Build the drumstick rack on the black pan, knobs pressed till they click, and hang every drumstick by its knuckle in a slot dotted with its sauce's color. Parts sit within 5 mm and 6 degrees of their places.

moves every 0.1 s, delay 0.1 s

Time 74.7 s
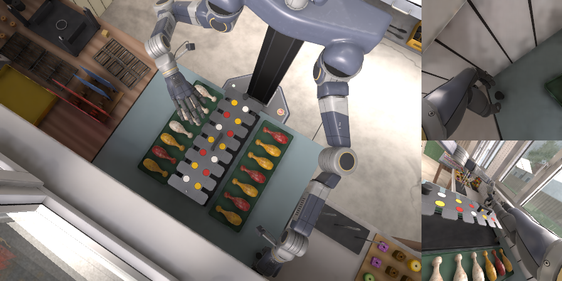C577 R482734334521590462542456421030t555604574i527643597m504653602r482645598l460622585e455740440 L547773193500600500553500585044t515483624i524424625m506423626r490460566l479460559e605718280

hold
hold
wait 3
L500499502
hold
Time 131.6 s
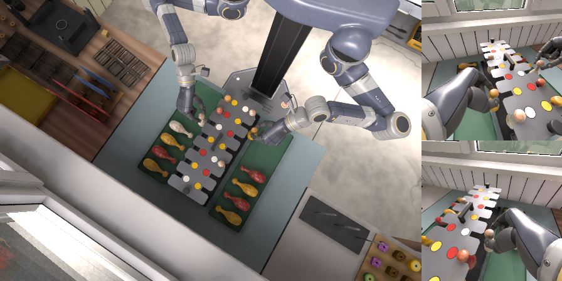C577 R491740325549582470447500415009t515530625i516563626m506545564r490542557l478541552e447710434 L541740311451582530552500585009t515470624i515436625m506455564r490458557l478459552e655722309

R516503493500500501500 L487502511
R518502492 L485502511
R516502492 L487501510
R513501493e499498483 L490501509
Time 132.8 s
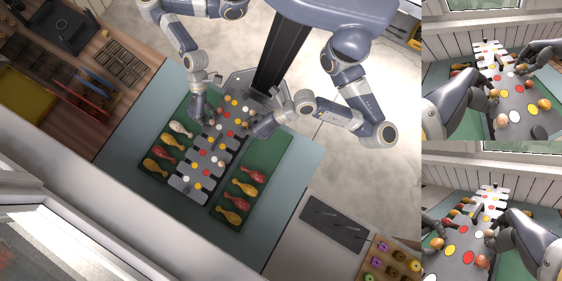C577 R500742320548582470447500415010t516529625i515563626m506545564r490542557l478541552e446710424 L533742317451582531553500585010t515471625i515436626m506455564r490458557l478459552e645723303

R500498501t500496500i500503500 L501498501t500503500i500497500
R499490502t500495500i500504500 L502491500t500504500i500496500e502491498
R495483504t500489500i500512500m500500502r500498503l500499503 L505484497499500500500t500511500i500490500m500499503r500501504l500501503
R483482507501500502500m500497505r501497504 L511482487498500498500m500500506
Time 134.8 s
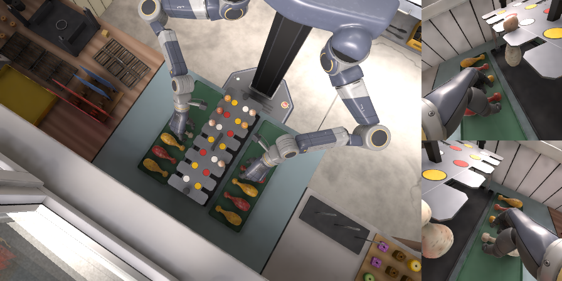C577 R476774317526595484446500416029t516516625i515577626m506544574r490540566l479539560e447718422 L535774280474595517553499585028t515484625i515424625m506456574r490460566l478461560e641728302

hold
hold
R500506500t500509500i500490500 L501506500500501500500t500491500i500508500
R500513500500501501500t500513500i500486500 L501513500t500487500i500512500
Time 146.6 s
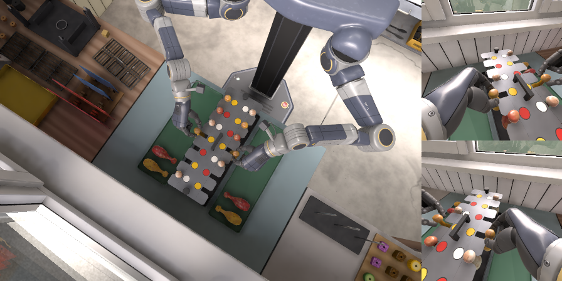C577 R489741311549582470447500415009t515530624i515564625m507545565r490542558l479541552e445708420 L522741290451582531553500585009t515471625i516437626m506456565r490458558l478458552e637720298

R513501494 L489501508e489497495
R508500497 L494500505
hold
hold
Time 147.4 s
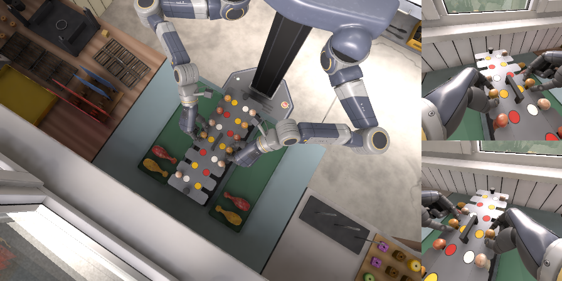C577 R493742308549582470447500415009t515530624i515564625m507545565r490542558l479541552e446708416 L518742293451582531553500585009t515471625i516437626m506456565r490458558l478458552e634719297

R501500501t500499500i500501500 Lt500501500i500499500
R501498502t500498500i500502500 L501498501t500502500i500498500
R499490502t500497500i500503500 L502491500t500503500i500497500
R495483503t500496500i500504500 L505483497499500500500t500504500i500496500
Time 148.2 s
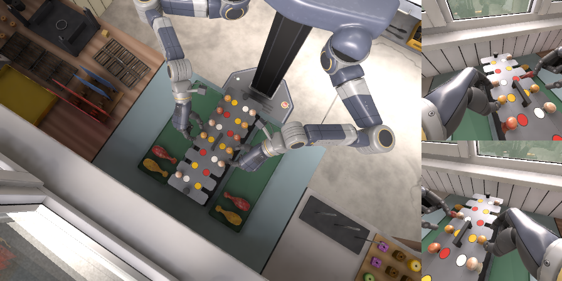C577 R480735309545585472447500415026t515518624i515575625m506544570r490541561l479540555e445704420 L524735281455585528553500585027t515483625i515424626m506457569r490461562l478460556e637713297

R460518489504500507500r500499505l500499504 L508517459496500494500m500499505r500499503e495500498
R468526483504500506500r500500502l500500502 L500525462496500494500r500500502l500500502
R476533478503500506500m500500501e502507478 L493533467496500494500r500500502
R482536476503500506500r500500501l501500501 L488537472496499494500
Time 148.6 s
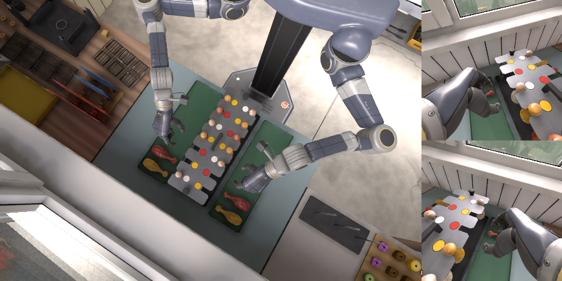C577 R466744303537590477448500415028t515517624i515576625m507543573r490540565l478539559e446706414 L525744266463590523553500585028t515483624i515423626m506456574r490460565l478460558e633715295

R486538475503501506500 L486537475497499495500l501501501
R488538476503501505500 L485538477497500496500e475510496
R492539481502500505500 L488539483496500496500
R496538487502500505500e507513482 L491537489497499496500
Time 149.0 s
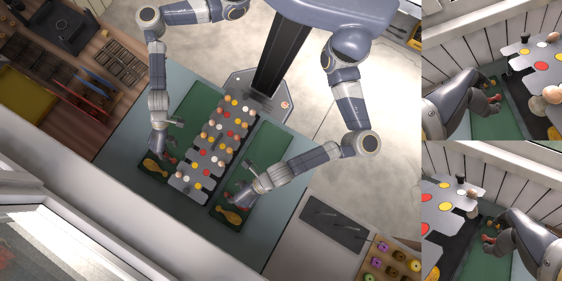C577 R459761292530594482447501415028t515517624i515576625m507543574r490540566l479539560e448712402 L519762254470593519553499585028t515483624i515423626m506456574r490460566l479461559e622719294

R500530494 L494529496498499497500
R501519498500501502500 L498520501498500498500
R501509501 L500510502
R501502501
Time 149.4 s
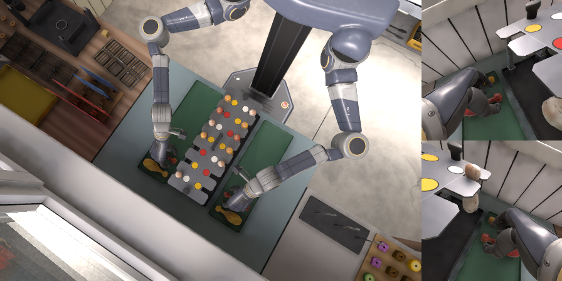C577 R458774289526595483447500415028t515517624i515576625m507543574r490540566l479539560e450716399 L517774252474595517553500585028t515483624i515423626m506456574r490460566l479461559e619723294

hold
hold
hold
R501505501t500508500i500492500 L500506501500499500500t500492500i500510499
R502512501501499500500t500512500i500488500 L500512502t500489500i501514499
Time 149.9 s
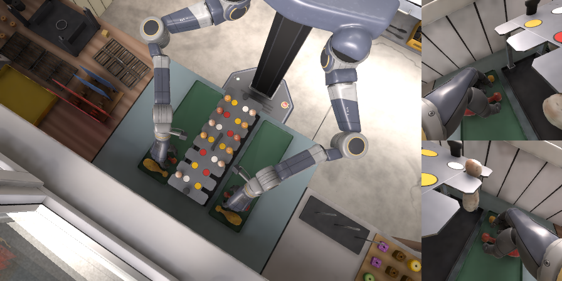C577 R458774289526595483447500415027t515517624i515576625m507543574r490540566l479539560e450717399 L517774252474595516552500585028t515483624i515424626m506456574r490460566l479461559e619724294

R502515501t500511500i500488500 L500514502500499500500t500489501i501514500
R502512501t500510500i501489500 L500512501499499500500t500490500i501510500
R501507501t500508500i500495500 L500507502t500491500i500505500
Rt500500499i500497499 Lt500499499i500503499e497499499
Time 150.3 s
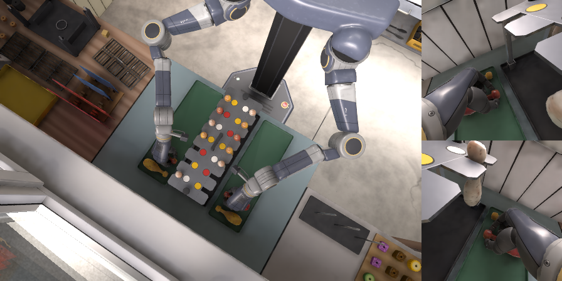C577 R459780289526595484448500415010t515529625i515564626m507543574r490540566l479539560e451720398 L517780252474595516551500586010t515472625i515437626m506456574r490460566l479461559e618726295

Rt501504498i501493497m500500498r500500498l500500498 Lt501495498i501508497m500500497r500500497l500500498
Rm500500497r500500497 Lt501496498
Rt501508498i501492498m500500497l501500497 Lt501492498i501510498m500500497r500500497l501500497
R501498501t501507499i501494499m500500497r500500497 L501498501500500501500i501508498m500500497r500500497
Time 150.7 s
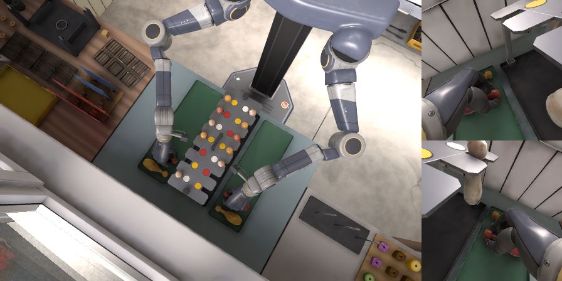C577 R459780289526595484448500415010t515528624i515562625m507544572r490540564l479539558e451720398 L517780252474595516551500586010t515473624i515439625m507456571r490460563l478461558e618726295

R500489502499500499500t501508499m500500497r500500497l501500497e498494501 L501491500m500500497l501499498
R498477502498500498500m500500497r500500497e496488503 L502482500501500502500m500500497r500500497l500500498
R497464503498500497500 L504470499502500503500
R497453504498500496500i501493498m500500497r500501497l500501498 L505460498502500503500m500500497r500499497l500500498e506484497
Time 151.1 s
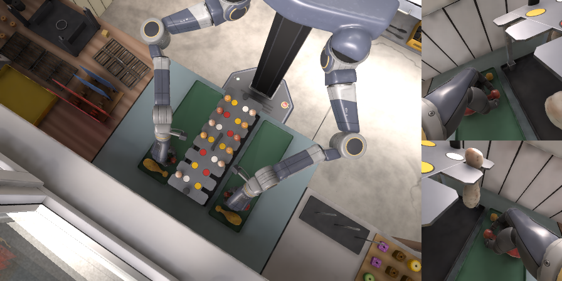C577 R458774290528594483448500415009t515529624i515563625m507544568r490540561l480539555e449715400 L517775252472594517551500586010t515473624i515439625m507456568r490460560l479460555e620724295

R496447505497500496500 L505455498502500504500e505481496
R498447506497500495500 L504453499503500504500e505482497
R507453514496500493500m500501498r499501499l500501499 L502454503504501505500m500500498r500499499l500499499e504486498
R519460522494500491500 L497456509504501507500e504489499
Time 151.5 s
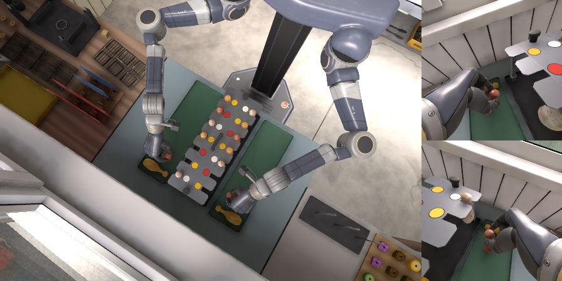C577 R458749293536590478448500415009t515529624i516562625m507544565r490541558l479540553e447707406 L519753252465591522551500586010t515473624i515440625m507456565r490459558l479460553e623716293

R529472525494500490500 L491466518505501509500e500496499
R535483523495500491500 L486476525506501510500e499503500
R532492514496500493500 L486486522506500509500e499506501
R524498505498500496500 L490492514504500506500
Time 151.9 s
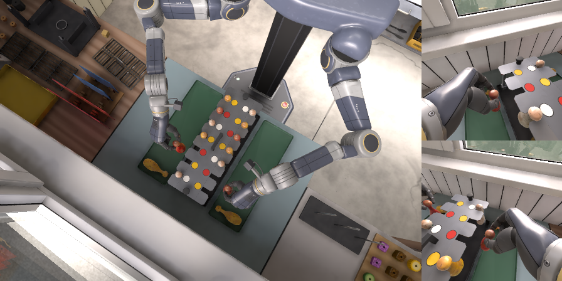C577 R471740301547584471447500415009t515529624i516562625m507545564r490542558l479541552e446708416 L513742260454584528552500585010t515473624i515440625m507456564r490458558l478459553e624716293

R514500500 L495496507
R505500500
L501499501
L502499501500500501500
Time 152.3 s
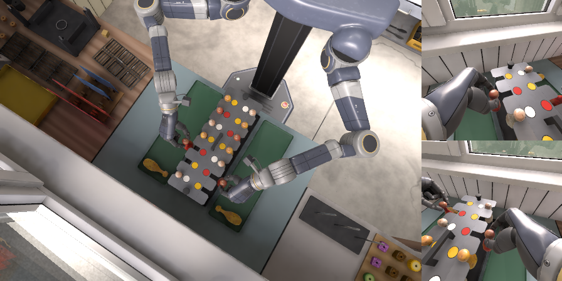C577 R476740302548582470447500415009t515529624i516562625m507545564r490542558l479541552e446708416 L511740262452582530552499585010t515473624i515440625m507456564r490458558l478459553e624716293

hold
L501499501
R502500500499500500500 L499499502
R507501497 L494500504
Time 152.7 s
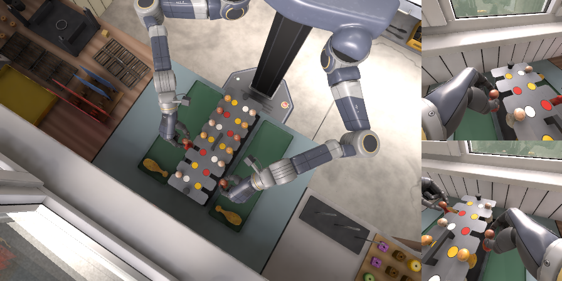C577 R476740302548582470447500415009t515529624i516562625m507545564r490542558l479541552e446708416 L511740262451582530552500585010t515473624i515440625m507456564r490458558l478459553e624716294

R512501494 L489501506499501499500
R515501492 L486502509
R517502491 L484502511
R516502491 L486501510
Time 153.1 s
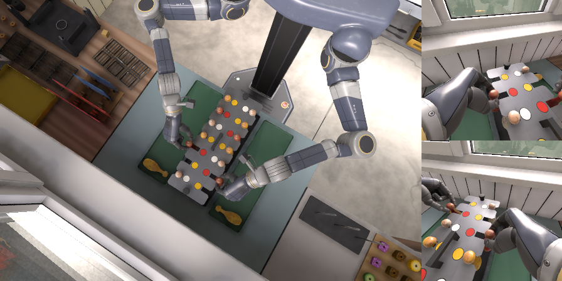C577 R481741298549582470447500415009t515529624i516562625m507545564r490542558l479541552e446709411 L506741265452582530553500585010t515473624i515440625m507456564r490458558l478459553e619716293

R513501493e502498487 L489500508
R507500497e501498493 L494500505
Rt501505499i501494499r500501499e500501499
R501499501t500503499i500496499m500500501r500501500l500500501
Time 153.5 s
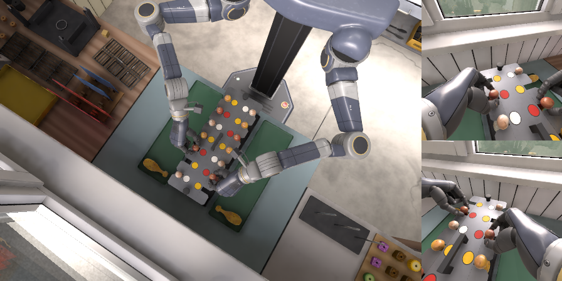C577 R485742296549582469447500415009t515529624i516562625m507545564r490542558l479541552e447708408 L502742268452582530553500585010t515473624i515440625m507456564r490458558l478459553e616716292

Rt500504499m500499502r500500501
Rt500503499i500497499m500500502 Lt502493499i501505499r500499500
R501500501t500501500i500499500m500500499r500499500 L501500501t500498500i500502500r500499500
Rt500499500i500501500r500500499l500500499 Lt500501500i500499500r500501500
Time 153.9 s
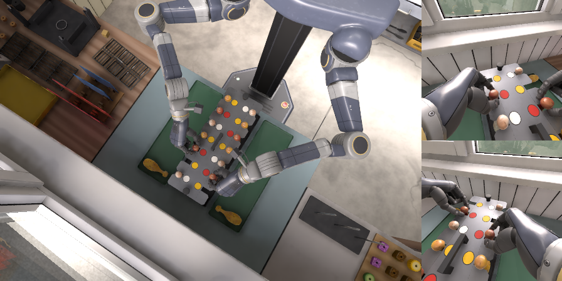C577 R485742296548582470447500415010t515529624i515563625m507544566r490542559l478541553e447708408 L502742268452582530553500585010t515472624i516439626m507456564r490458558l478459553e616716292

Rt500498500i500502500 Lt500503500i500499500r500501500
R500499501t500497500i500503500 L501498501t500504500i500497500
R499491502t500495500i500504500 L502490500t500505500i500496500e501493499
R495483503t500487500i500511500m500499503r500499502l500500502 L505482497t500512500i500485499m500501504r500500503l500501502e501488498
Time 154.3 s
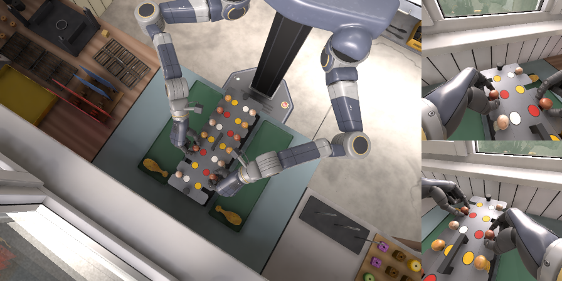C577 R485740296549582470447500415015t515525624i515567626m507544564r490542558l478541552e447708408 L502740268452582530553500585016t515477624i515436626m507456564r490459558l478459552e617715292

R483481503501500501500t500491500i500510500m499500506r500498503l501497503 L515482485499500498500t500507500i500487500m500500504r500500504l501502503
R469485501502500504500m499500506r500499506l501498505e499490503 L523488473497500496500i500491500m500500506r500501503l501501505
R460495498503500506500m500500506e500493499 L523501465496500494500m499500506r500500502
R456506494504500506500m500500504l500501503e501499494 L520515462495500492500m499500505r500500502l500500503
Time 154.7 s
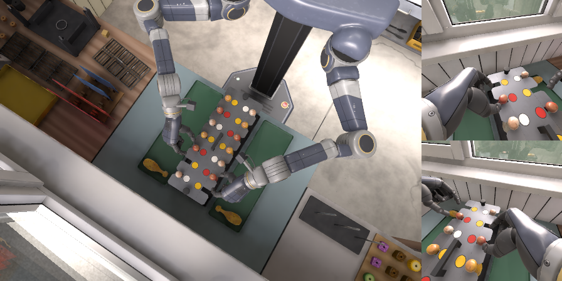C577 R475735296545584471447499415028t515517624i515576626m506544570r490540562l479539556e446704410 L509735259455585528553500585029t515484624i515423626m507456570r491459561l479461556e619711292

R460518488504500506500m500500503r500500502l500500502e503505485 L510530466495500492500m500500503
R467526482504500506500r500500502e505509477 L500539472496500493500r499500502l500500502
R475532477503500506500e507511472 L493544477496500494500m500500501r499500502
R482536474503500506500e510513469 L491546481496499494500r500500502
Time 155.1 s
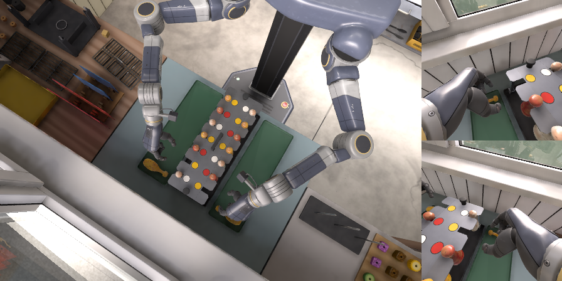C577 R457744290538590477447500415029t515516624i515577626m506544574r490540565l478539559e448707401 L512750244466591522553499585029t515484624i515423626m506456574r490459564l479461559e612715292

R486537474503501506500e512512467 L491544487496499495500
R487538475503501506500e515514468 L493542492496500496500r500501501
R491538480502500505500e515517472 L496533497497500497500
R496537486502500505500e514516478 L498522500498499498500r500500501
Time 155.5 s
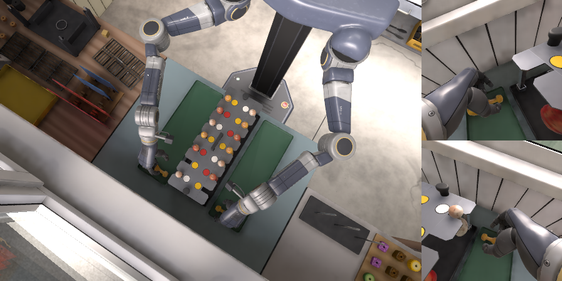C577 R450761278530594482447501415029t515516624i515577626m506544574r490540566l478539559e454713388 L509769238473595518553499585029t515484624i515423626m506456574r490460566l479461560e604720293

R499531493e510513485 L499511502
R502521497500501502500
R502509500
R501502501500500501500
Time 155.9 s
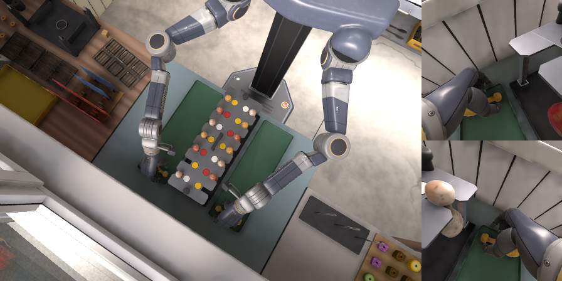C577 R450774275526595483447500415029t515516624i515577626m506544574r490540566l478539559e456717385 L508774238474595517552500585029t515484624i515423626m506456574r490460566l479461560e603721294

hold
hold
hold
R501505502500501500500t500509500i500490500 L501506502t500491500i500509500
R501512502500502500500t500512500i500487500 L501512502500499500500t500488500i500513500
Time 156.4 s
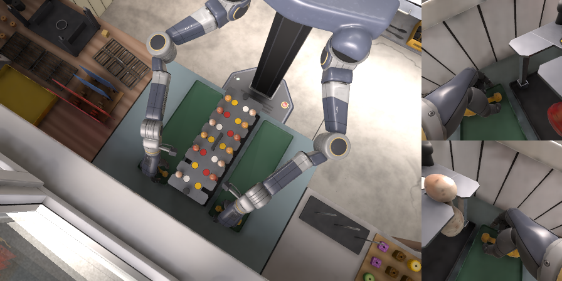C577 R450774275526595483447500415029t515517624i515576626m506544574r490540566l478539559e456717385 L508774238473595516552500585028t515483624i515423626m506456574r490460566l479461560e603722294

R502515502500502500500t500512500i500486500 L500514502t500488500i500514500
R501512501500502500500t500511500i500493500 L500512502499499500500t500489500i500507500
R501507501t500506500i500495499 L500507503t500494500i500507500
Rt500502499i501494498 Lt500499499i500506498
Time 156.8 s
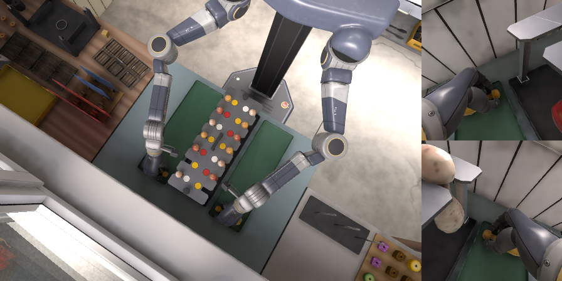C577 R450780275526595483444500417010t515529625i515564626m506544574r490540566l478539559e457720384 L508780238473595515551500586010t515471625i515435626m506456574r490460566l479461560e603724294

Rt500504498i501490497m500500497r500500497l501501498 Lt501496498i502511497m500500497r500500497l500500498
R501500501 Lt501495498i502510497
Rt500508498i501491498m500500497r500500497l501501497 Lt501492498i501509498m500500497r500500497l501500497
R501498501m500500497r500500497 L501499501m500500497r500500497
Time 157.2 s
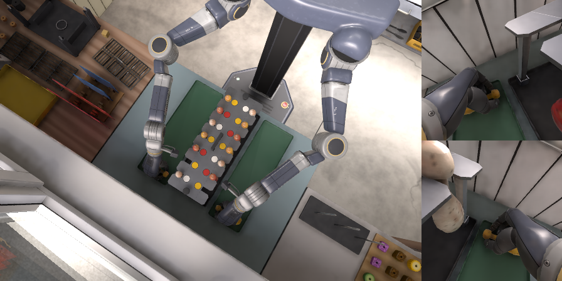C577 R450780275526595483445500417010t515528624i515561625m506544571r490540563l479540557e457720384 L508780238473595515551500586010t515472624i516438626m506456572r490460564l479461558e603725294

R500491502500500499500 L501491501501500500500m500500497r500500497l501499498
R499482502499500498500t501508498m500500497r500500497l500500498 L502482500501500501500m500500497r500500497l500500498
R498470503498500498500e495489505 L504469499501500503500
R497461504497499497500m500500497r500501498l500500498e493483505 L506460498502500504500m500500497r500499497l500500498
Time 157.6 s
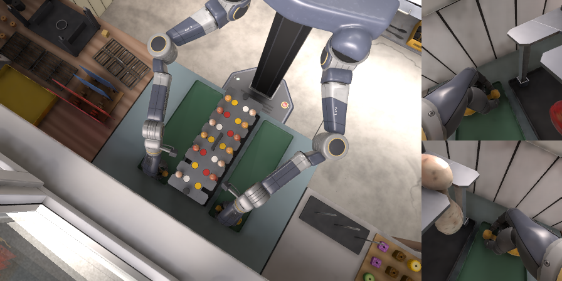C577 R449773276528594482444500417010t515528624i515561626m506544568r490540560l479540554e456717386 L509773238472594517551500586010t515472624i515439626m506456568r490460560l479460555e605722294

R497454504497499496500 L505453498502500504500e505481495
R497452505498500496500m500500497r500501498l500501498 L505452500503501504500e505480496
R501454508497499495500 L502453505504501506500m500499498r499499499l500499499e505485497
R506457513496499494500 L498457511505501508500e506488498
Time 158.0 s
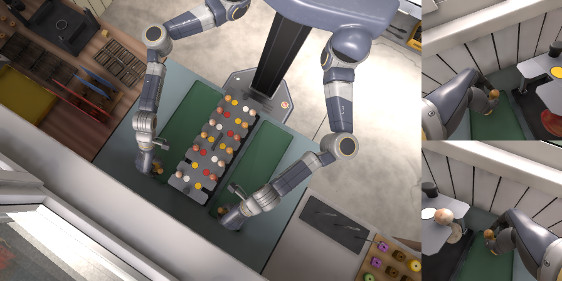C577 R448753278534591478445500416009t515528624i515561626m506544565r490541558l478541552e452709390 L510753238465591521552500586010t515472624i515439626m506456566r490459558l479460553e608714292

R516466521495499493500 L491466520505501509500e506496500
R525475526495499492500 L487477527506501510500e505504501
R531485524495499492500 L488487525505500508500
R534491518496499493500 L492492517504500505500
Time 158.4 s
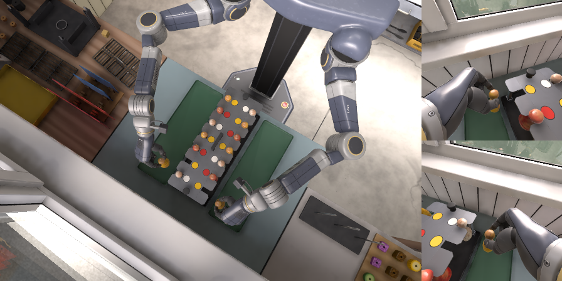C577 R458741287544585472446500416009t515528624i515561626m506544564r490541557l478541552e448708403 L505741248453584529552500585010t515472624i515439626m506455564r490458558l478459553e612714292

R529496510497499495500 L496496508502500503500
R520499503
R510500500500500499500
R504499500500500499500
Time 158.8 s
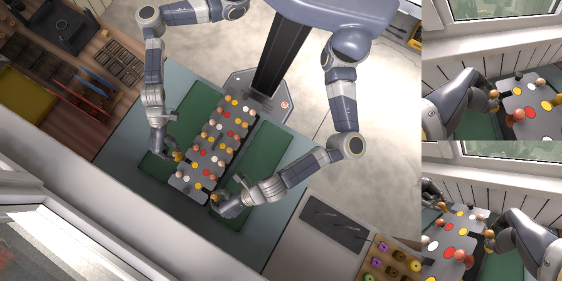C577 R468740289548582470447500415009t515528624i515561626m506544564r490541557l478541552e447709405 L503740250451582530552500585010t515472624i515439626m506455564r490458558l478459553e612715292

R501499501
hold
hold
hold
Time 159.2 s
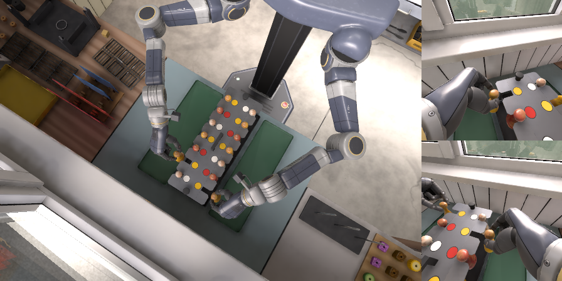C577 R468740289549582470447500415009t515528624i515561626m506544564r490541557l478541552e447709405 L503740250451582530552500585010t515472624i515439626m506455564r490458558l478459553e612715292

R507500498 L496499505500501500500
R513501495 L490500509
R517501492 L486501511
R518501491 L485501511
